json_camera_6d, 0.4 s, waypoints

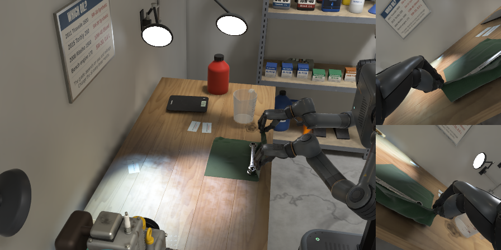R 346 25 1919, -39 73 56, -90 -44 -5, 0, tips 15 42 124, 24 50 125, 6 50 125, -13 48 121. L 294 159 1701, -41 73 55, 89 45 6, 0, tips 15 -44 124, 24 -52 125, 6 -50 126, -13 -48 121. Base. Camera 1126, -1 -85 -53
{"right": {"position": [0.346, 0.025, 1.919], "rotation": [-0.206, 0.519, -0.830, -0.896, -0.441, -0.054], "gripper": 0.000, "thumb": [0.015, 0.042, 0.124], "index": [0.024, 0.050, 0.125], "middle": [0.006, 0.050, 0.125], "ring": [-0.013, 0.048, 0.121]}, "left": {"position": [0.294, 0.159, 1.701], "rotation": [0.207, -0.517, 0.831, 0.889, 0.453, 0.060], "gripper": 0.000, "thumb": [0.015, -0.044, 0.124], "index": [0.024, -0.052, 0.125], "middle": [0.006, -0.050, 0.126], "ring": [-0.013, -0.048, 0.121]}, "base": [0.000, 0.000, 0.000]}

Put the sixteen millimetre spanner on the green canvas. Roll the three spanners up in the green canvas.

{"right": {"position": [0.313, 0.029, 1.928], "rotation": [-0.206, 0.513, -0.833, -0.978, -0.134, 0.159], "gripper": 0.000, "thumb": [0.023, 0.079, 0.102], "index": [0.022, 0.026, 0.112], "middle": [0.006, 0.037, 0.119], "ring": [-0.013, 0.048, 0.121]}, "left": {"position": [0.259, 0.163, 1.712], "rotation": [0.207, -0.514, 0.833, 0.977, 0.146, -0.152], "gripper": 0.000, "thumb": [0.023, -0.081, 0.103], "index": [0.022, -0.027, 0.113], "middle": [0.006, -0.037, 0.118], "ring": [-0.013, -0.048, 0.121]}, "base": [0.000, 0.000, 0.000]}
